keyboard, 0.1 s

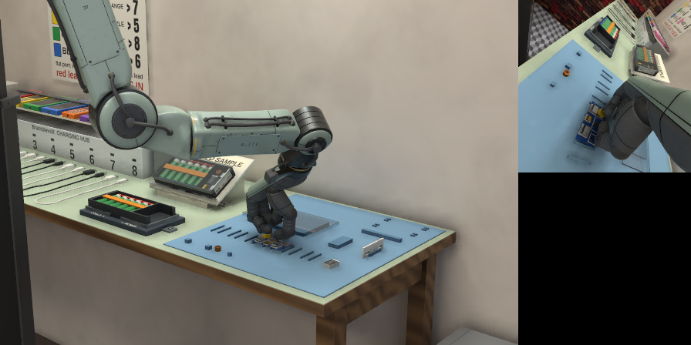R 31 591 1576, 15 99 3, -65 8 75, 1, tips 22 40 129, 26 67 122, 8 52 90, -13 49 80. Camera 596, 0 28 96, 100 0 0

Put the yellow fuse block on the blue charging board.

> r8 z4 index 0 2 1
